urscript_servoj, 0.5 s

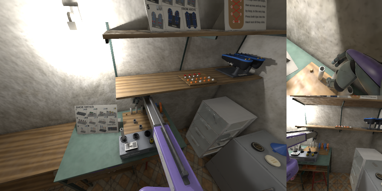R joints -13 85 296 30 -54 -16, 867 300 173, -16 32 -93, 90 43 -1, 45, tips 15 18 122, 23 77 123, 6 77 123, -8 31 79, -18 32 70. Torso joints 708. Base. Camera 44 175 922, 80 2 -60, 3 -100 0
servoj([-0.2278, 1.4803, 0.296, 0.5252, -0.9419, -0.2870])
rq_move(133)
set_thumb([0.015, 0.018, 0.122])
set_index([0.023, 0.077, 0.123])
set_middle([0.006, 0.077, 0.123])
set_ring([-0.008, 0.031, 0.079])
set_little([-0.018, 0.032, 0.070])
set_torso([0.708])
set_base([0.000, 0.000, 0.0000])

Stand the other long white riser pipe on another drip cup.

servoj([-0.1997, 1.4701, 0.299, 0.4969, -0.9067, -0.2541])
set_thumb([0.015, 0.017, 0.122])
set_middle([0.006, 0.078, 0.123])
set_ring([-0.008, 0.031, 0.077])
set_little([-0.018, 0.033, 0.071])
set_base([0.000, 0.000, 0.0001])
